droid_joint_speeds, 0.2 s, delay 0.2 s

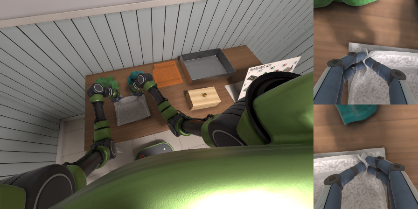R joints -16 15 86 36 -80 104, 581 -14 48, 18 0 -98, -2 -100 -1, 0, tips 0 -9 142, 12 8 145, -12 8 144. L joints -1 13 89 40 -91 91, 583 146 47, 18 0 -98, -2 -100 0, 0, tips 0 7 142, 12 -7 145, -12 -8 145. Torso joints 701. Base. Camera 93 -18 835, 41 -13 -90, -31 -95 0

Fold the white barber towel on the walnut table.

[0.01, 0.02, -0.09, 0.01, 0.05, -0.05, 1.00, 0.000, 0.000, 0.000, 0.000, 0.000, 0.000, 0.000, 0.000, 0.000, -0.01, 0.04, -0.12, 0.00, 0.07, -0.05, 1.00, 0.000, 0.000, 0.000, 0.000, 0.000, 0.000, 0.000, 0.000, 0.000, 0.000, 0.000, 0.000, 0.00]
